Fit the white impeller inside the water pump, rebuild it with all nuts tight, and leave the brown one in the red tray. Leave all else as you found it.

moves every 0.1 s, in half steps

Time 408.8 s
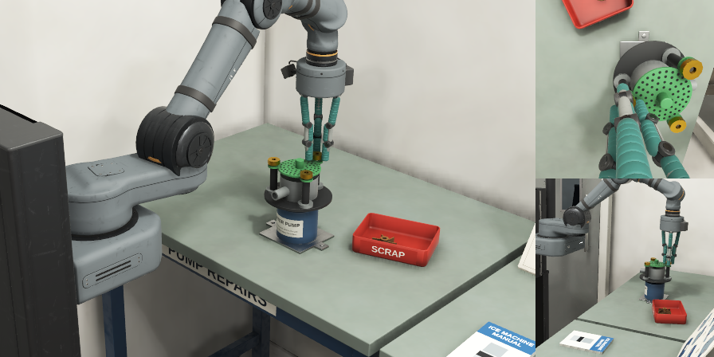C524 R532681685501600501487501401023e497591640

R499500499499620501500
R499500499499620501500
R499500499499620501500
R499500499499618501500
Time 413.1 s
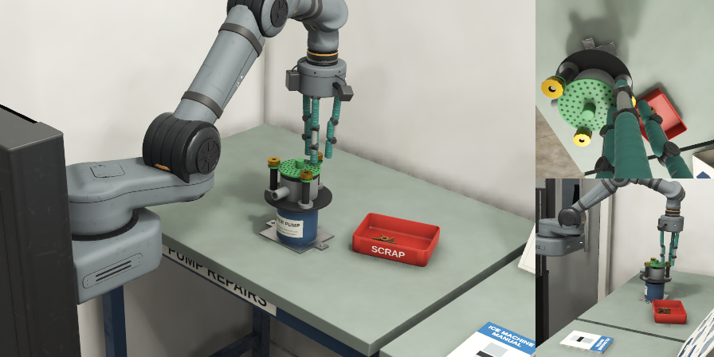C524 R532681685500600500518500598035e499594638

R500500500500388500482
R500500500500432500500
R500500500500484500500
R500500500500548500500
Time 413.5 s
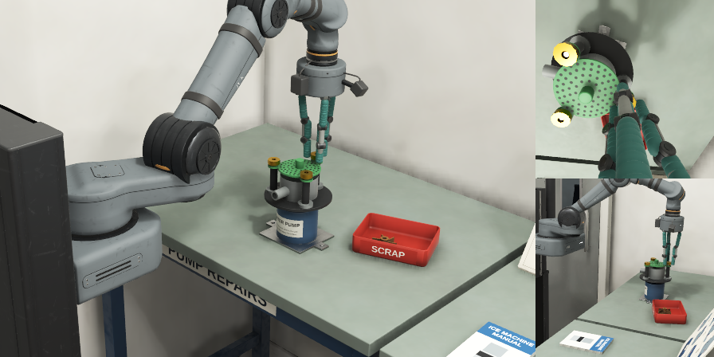C524 R532681685500600500483500599025e499594638

R501500499500596500500
R501500499500616500500
R501500499499618501500
R501500499499620501490
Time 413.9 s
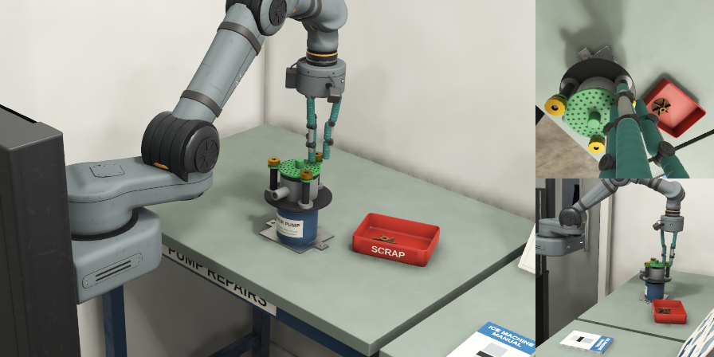C524 R532681685500600500563500577024e499593638

R501500499499620501500e501502499
R501500499499620501500
R500500497499620501500
R500500497499620501500
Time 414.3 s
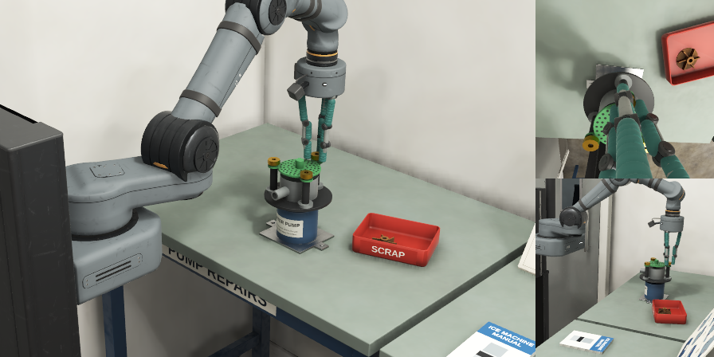C524 R532681685500600501600500498023e499593638

R500500497499618501500
R500500497499620501500
R500500497499620501500
R500500497499618501500
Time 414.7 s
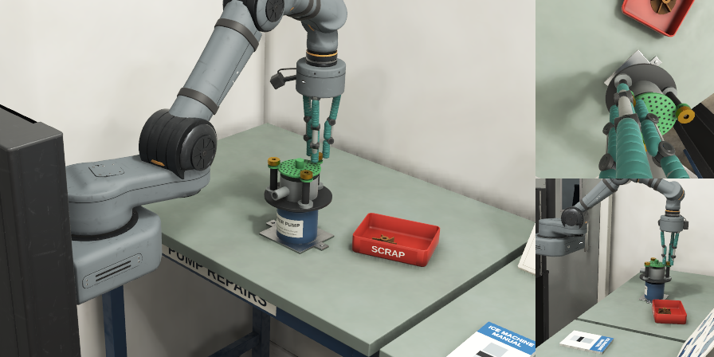C524 R532681685501600501561500421023e498592639

R500500497497620503500
R500500497497620503500
R499500499499620501500
R499500499499620501500e500500500
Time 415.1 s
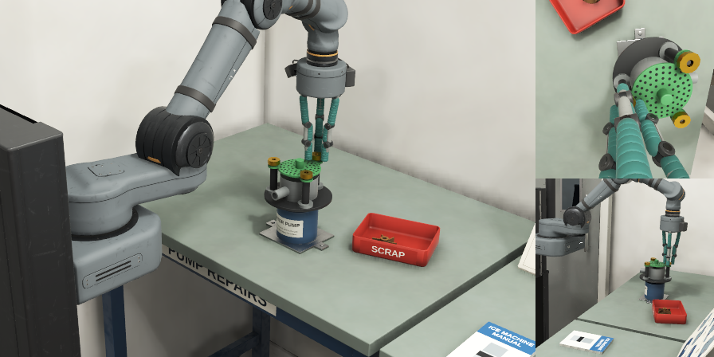C524 R532681685500600500475501403023e497591640

R500500500499620501500
R500500500499618501500
R500500500499620501500
R500500500499620501500
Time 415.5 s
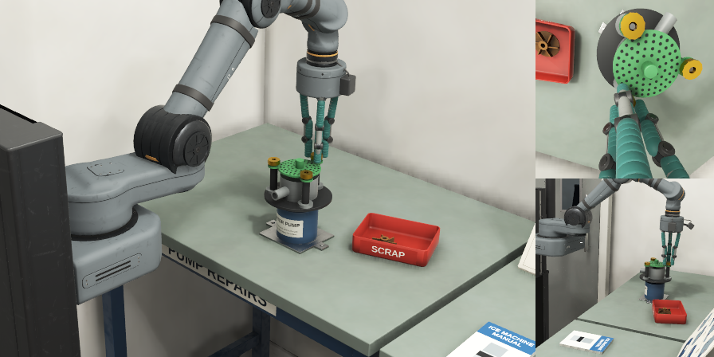C524 R532681685500600501409500459023e496590641

R500500500499620501500
R500500500497618500500
R500500500497610500500
R501498499499570501500
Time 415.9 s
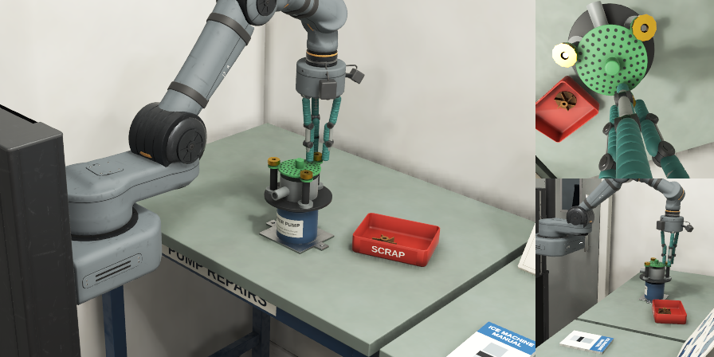C524 R532681685500600501408500539023e495590643

hold
hold
hold
R501498499500500500511
R501498499500492500500
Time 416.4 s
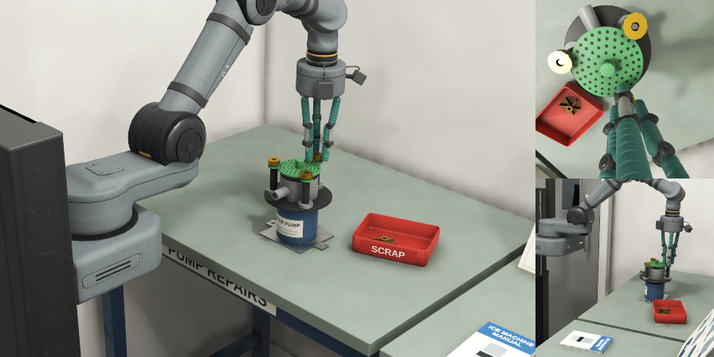C524 R532681685500600501410500543024e495590643

R501500499500450500500
R499502501500404500500
R499500501500384500500
R499500501500380500500
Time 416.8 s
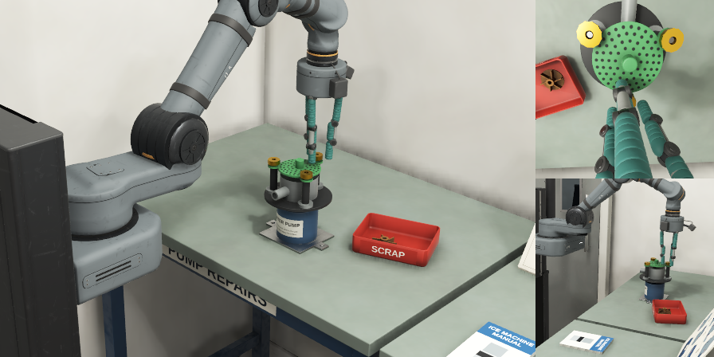C524 R532681685500600500401500485035e495590642

R500500500500382500500
R500500500501380501500
R500500500501382501500
R501500499500380500500
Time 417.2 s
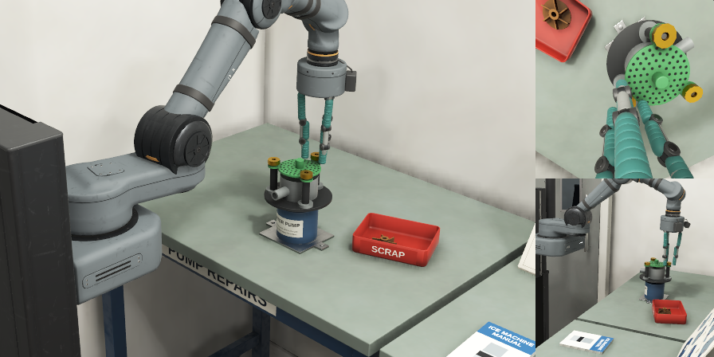C524 R532681685500600500450500413035e497591641

R500500500500382500500
R499500501501382501500
R500500500501380501500
R501500499501380501500
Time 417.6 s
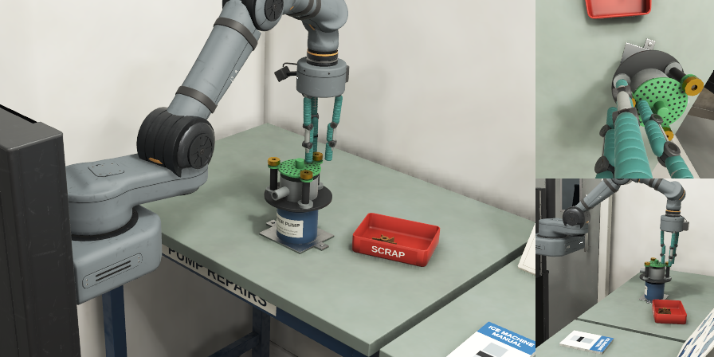C524 R532681685500600500537500407034e498592640

R500500500501382501500e507506490
R500500500503382500500
R500500500501382499500
R499500499500380500500
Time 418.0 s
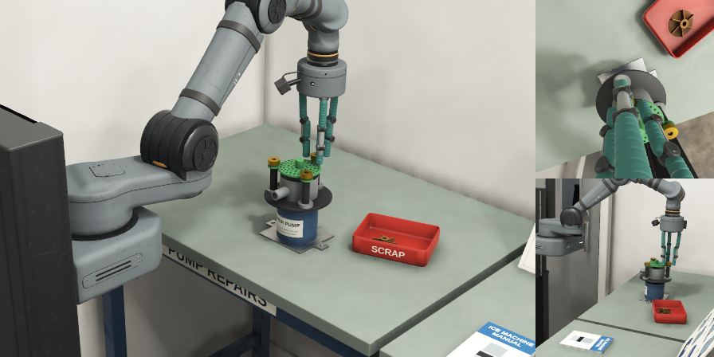C524 R532681685500600501596500471035e498592639

R499500501500382500500
R500500500500382500500
R500500500500380500500
R500500500500382500500
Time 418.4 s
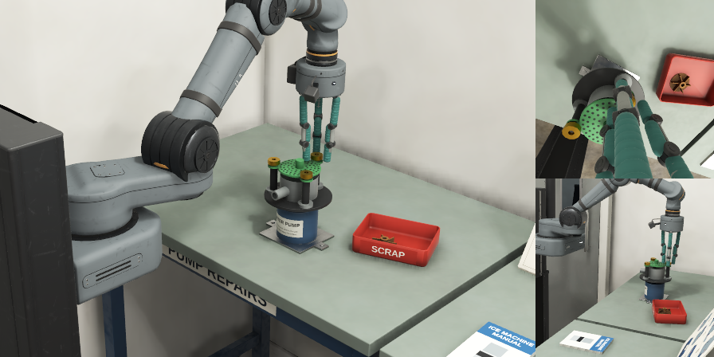C524 R532681685500600500582500557034e499593638

R500502500500380500500
R500502500501382501500
R501500499501380501500
R501498499500388500482
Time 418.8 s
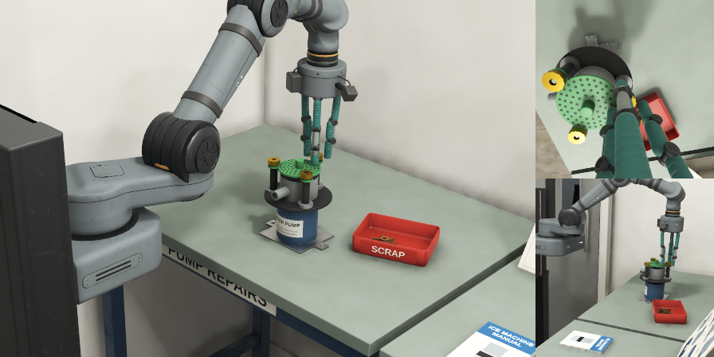C524 R532681685500600500507500600034e500594638

R500498500501432499500
R499500501500484500500
R500500500500546500500
R501500499500596500500
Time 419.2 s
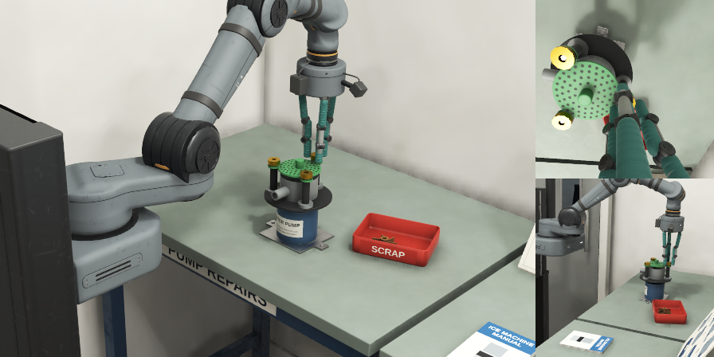C524 R532681685500600500491500600024e499594638

R500500497499616501500e501502499
R500500497499620501500
R500500497497622500490
R500500497497620500500
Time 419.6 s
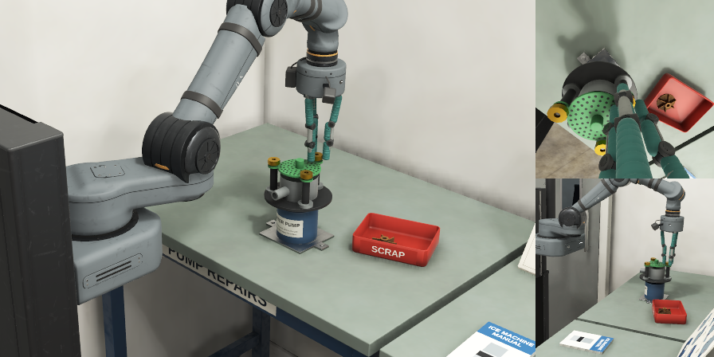C524 R532681685500600501572499569024e499593638

R500500497499618501500
R500500497499618501500
R500500497499620501500
R500500497499620501500
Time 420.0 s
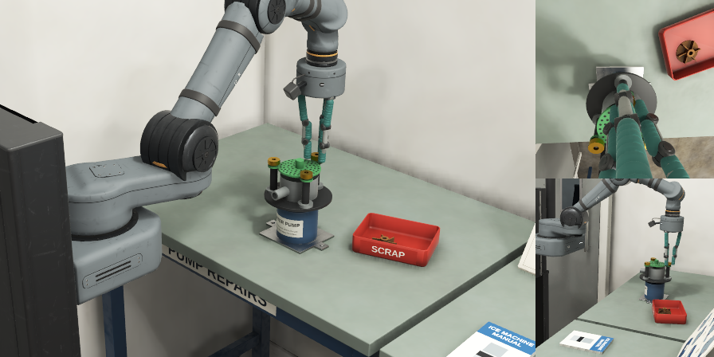C524 R532681685501600501599500487023e498592639

R500500497499620501500
R499500499499620501500e503504503
R499500499499620501500
R499500499499618501500
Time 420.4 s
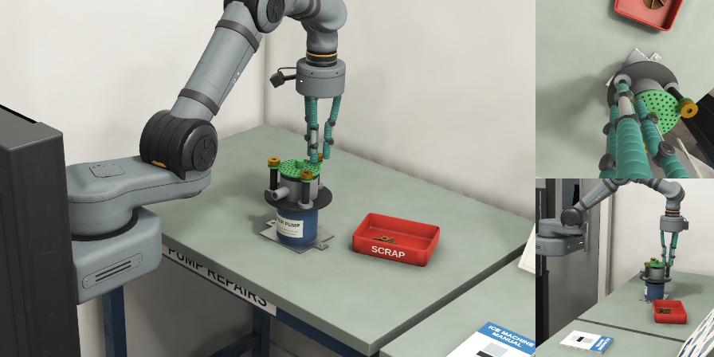C524 R532681685501600501552500415023e498592639

R500500500499620501500
R500500500499620501500
R500500500499618501500
R500500500499618501500
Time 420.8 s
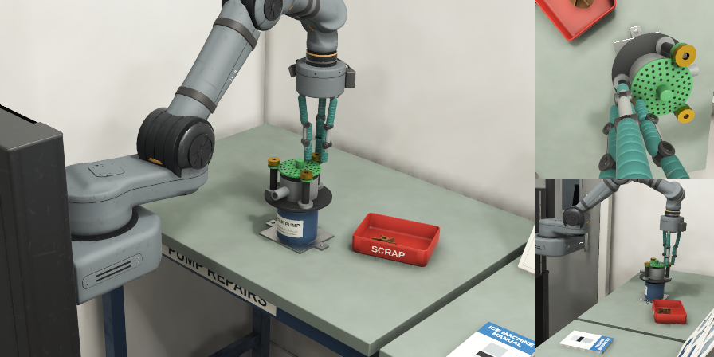C524 R532681685501600500465500406023e497591640

R500500500499618501500
R500500500499620501500
R501500499499620501500
R501500499499618501500
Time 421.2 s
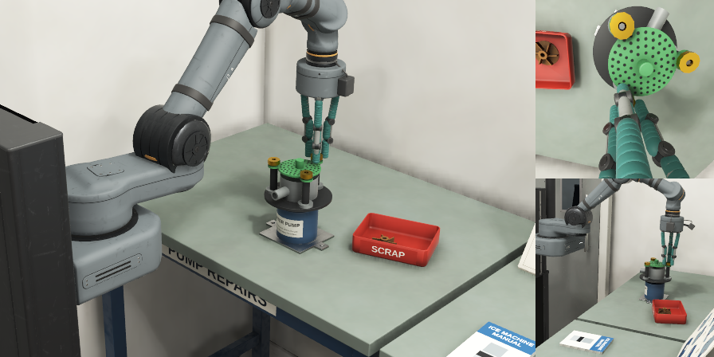C524 R532681685500600500405500469023e496590642

R501500499499618501500
R501500499499612501500
R501500499499570501500
R501500499499526501500
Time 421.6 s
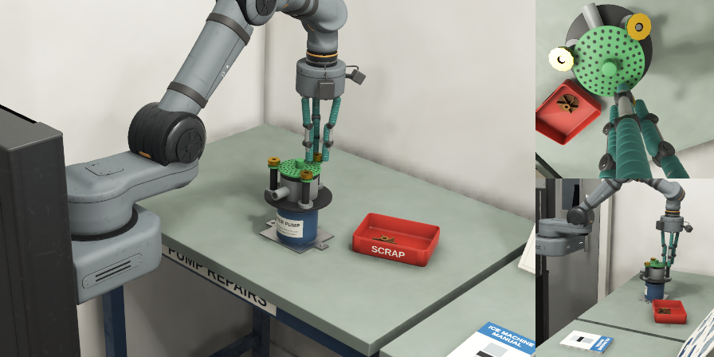C524 R532681685500600501409500541023e495590643

hold
hold
R501500499500498500511
R501500499500490500500
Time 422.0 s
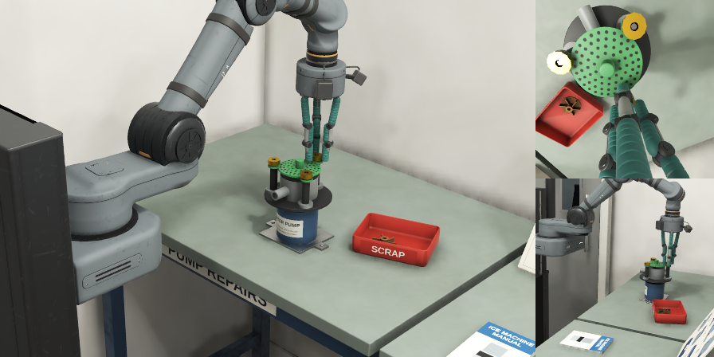C524 R532681685500600501410500543024e494590643

R501500499500448500500
R500500500500404500500
R500500500500384500500
R499502501500382500500e512506492
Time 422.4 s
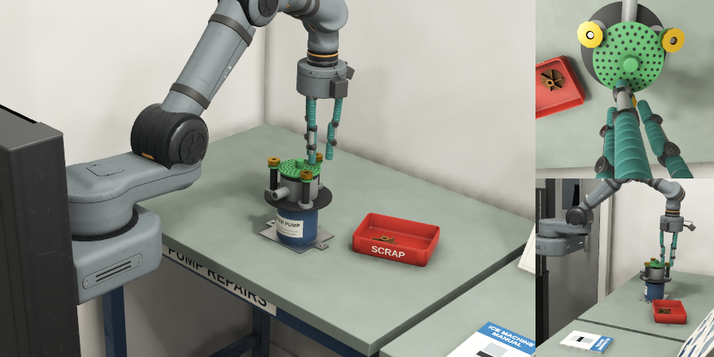C524 R532681685500600500401500485035e495590642

R500502500500380500500
R501500499500380500500
R500500500501382501500
R497500503501380501500
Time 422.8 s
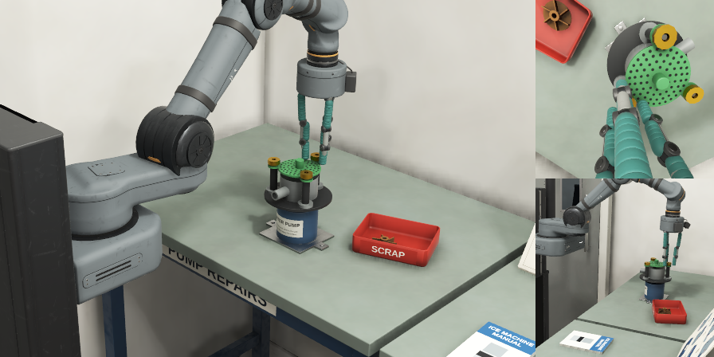C524 R532681685500600500450500413035e497591641

R500500500501380501500
R500500500501382501500
R500500500503382500500
R499500501501382499500
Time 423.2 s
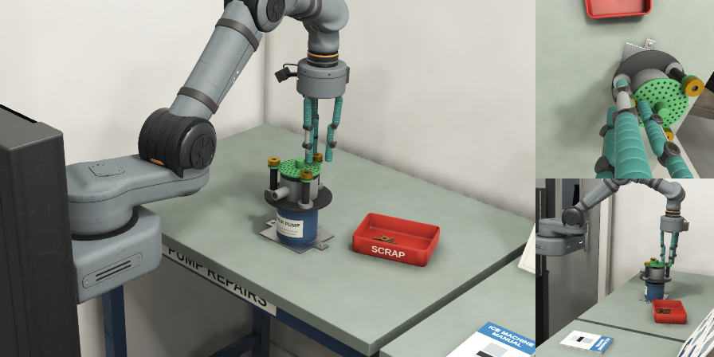C524 R532681685500600500537500407035e498592640

R500498497500380500500
R499500499500382500500
R501500501501380501500
R500500500500382500500
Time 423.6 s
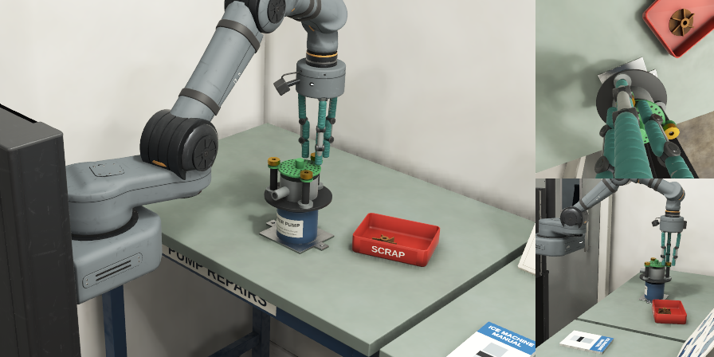C524 R532681685500600500596500471035e499592639

R500500500500382500500
R500500500500380500500
R501500499501380501500
R500500500501382501500
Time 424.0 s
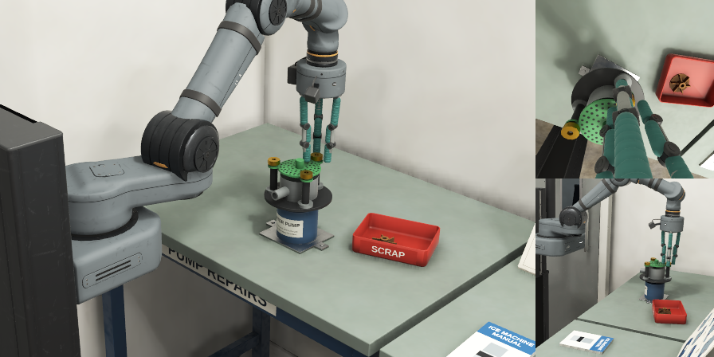C524 R532681685500600500582500557035e499593638

R500500500500384500500
R500500500501390499500
R500500500500430500500
R500500500500474500500
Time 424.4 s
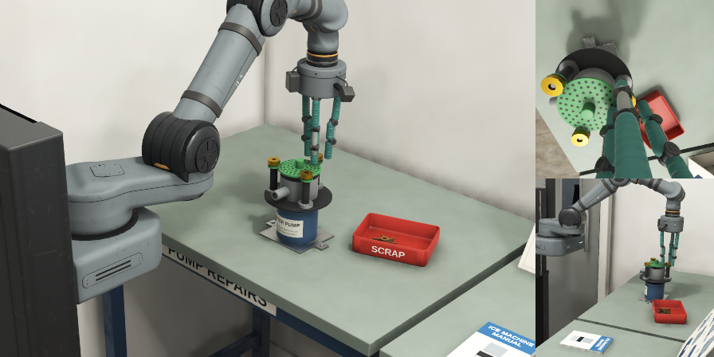C524 R532681685500600500522500597035e499594638

hold
hold
R500500500500502500482
hold
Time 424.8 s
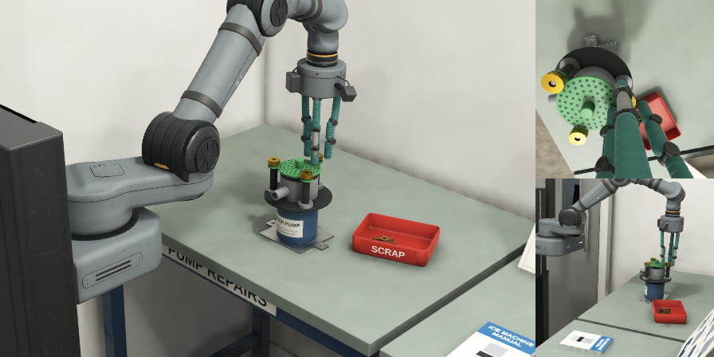C524 R532681685500600500521500598032e499594638

hold
hold
hold
hold
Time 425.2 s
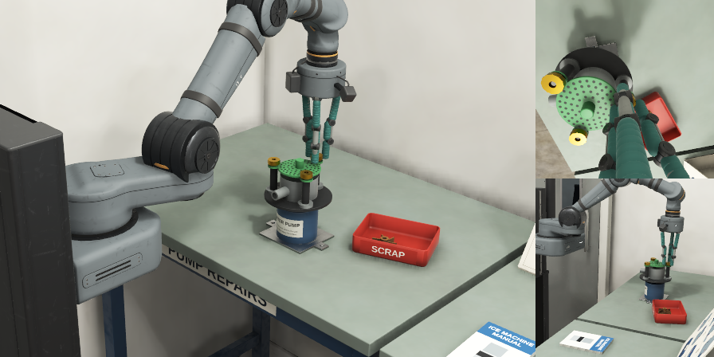C524 R532681685500600500521500598024e499594638

hold
R501500499500500500490
R501500499500508500500
R501500499500550500500e503504497
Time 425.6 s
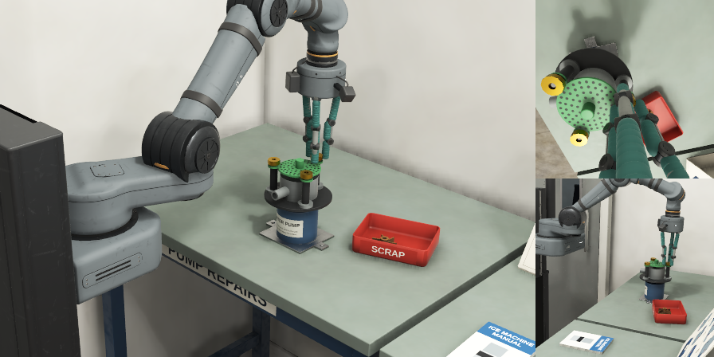C524 R532681685500600500528500596023e499594638

R501500499500594500500
R501500499500614500500
R501500499497618500500
R501500499497618500500
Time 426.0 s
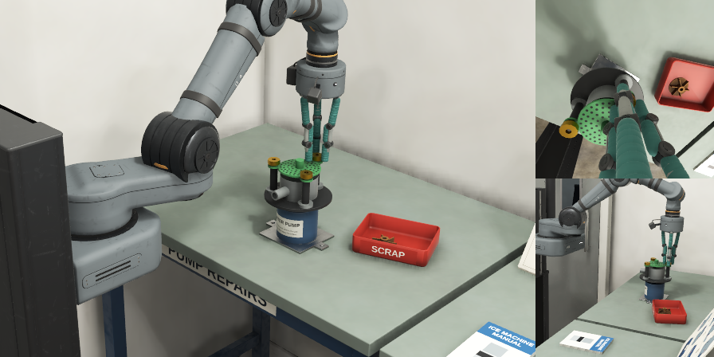C524 R532681685500600500590500543023e499593638

R501500499497620500500
R501500499499620501500
R501500499497620500500
R501500499497620500500
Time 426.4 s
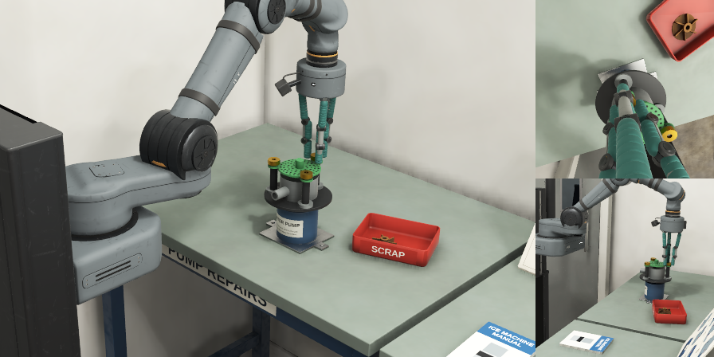C524 R532681685500600500590500455023e498592639

R501500499497620500500
R500500497500620500500e501500499
R500500497499618501500
R500500497499618501500
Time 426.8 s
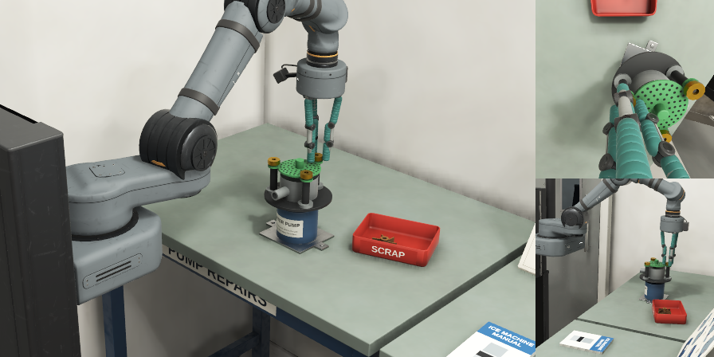C524 R532681685500600501521501402023e498592639

R500500497497620500500
R500500497497620500500
R500500497499620501500
R500500497499620501500
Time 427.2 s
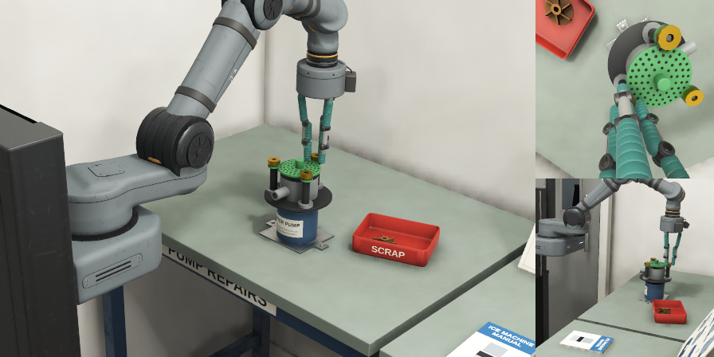C524 R532681685500600501436501423023e497591640

R500500497499618501500
R499500499497620500500
R499500499497620500500
R500500500499600501500
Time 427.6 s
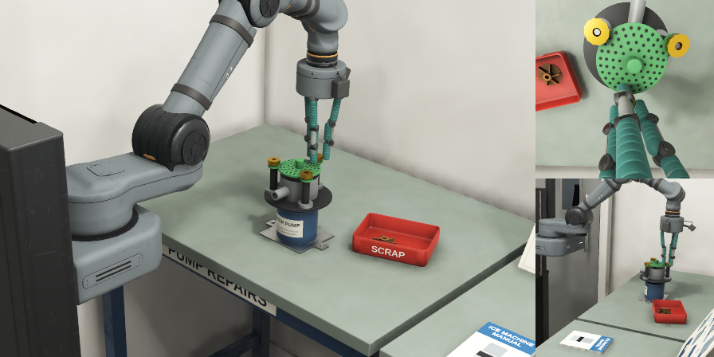C524 R532682685500600500400500496024e496590642

R500500500500578500500
R503500500500566500500
R501500499499562501500
R500500497499542501500
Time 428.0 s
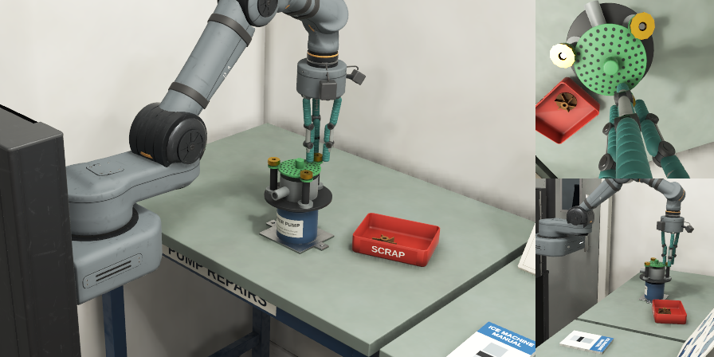C524 R532682685500600500408500538024e495590643

hold
hold
hold
R499500499500502500513
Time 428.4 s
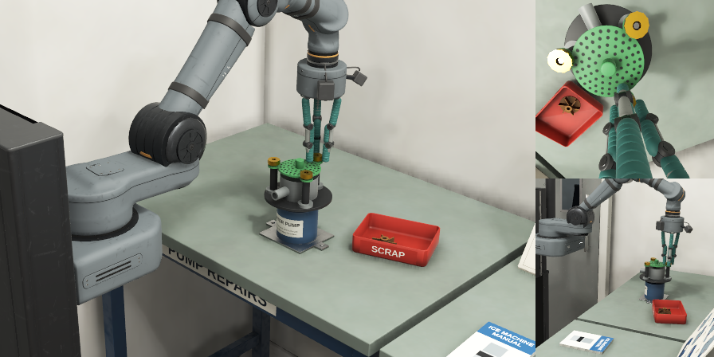C524 R532682685500600500409500542023e495590643

hold
hold
hold
R501500501
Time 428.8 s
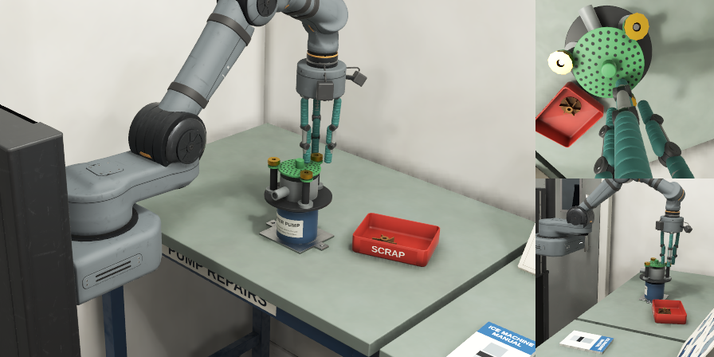C524 R532682685500600500410500543037e495590643

hold
R500482500
R500452500
R500426500500500500534
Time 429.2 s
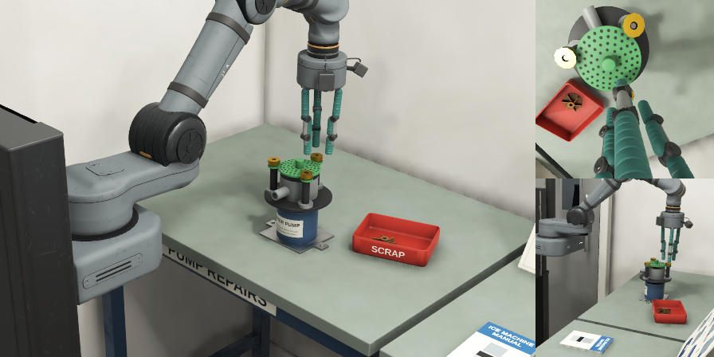C524 R532675685500600501410500543037e494589642

R500408500
R499408501
R499422501
R500446500
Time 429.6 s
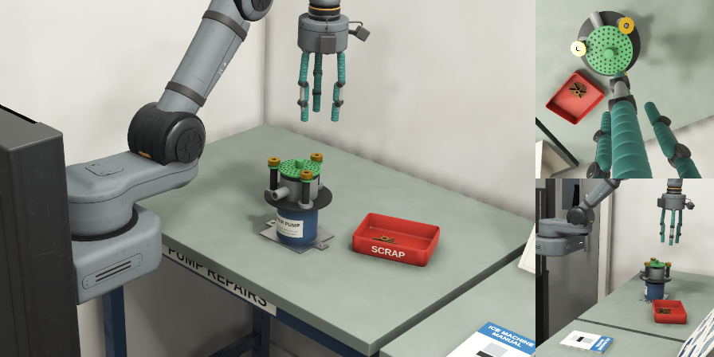C524 R532656685500600501410500543061e493587641

R500476500
hold
hold
hold
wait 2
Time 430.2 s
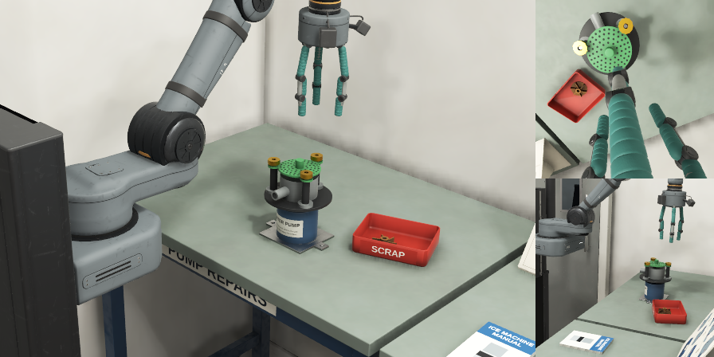C524 R532655685500600500410500543071e493588641

hold
R501502501
hold
R500500500
hold
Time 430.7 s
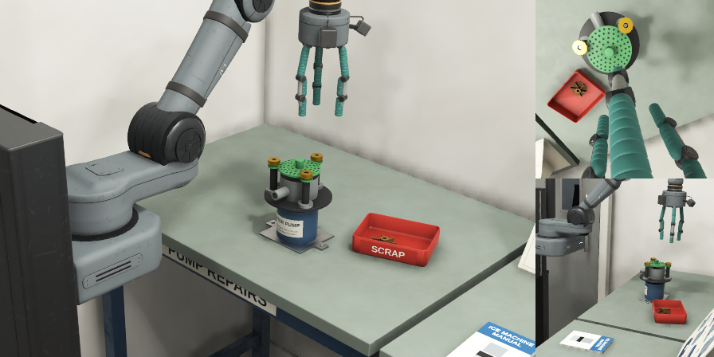C524 R532655685500600500410500543071e493588641

hold
hold
hold
hold
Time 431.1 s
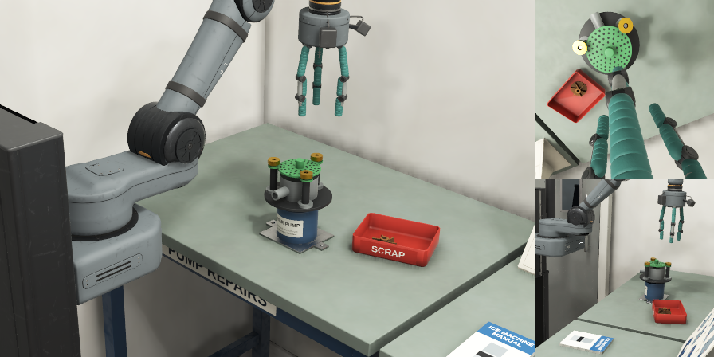C524 R532655685500600500410500543071e493588641

hold
hold
hold
hold
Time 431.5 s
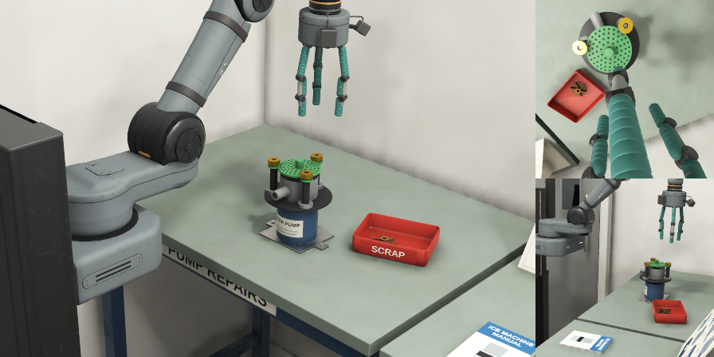C524 R532655685500600500410500543071e493588641

done
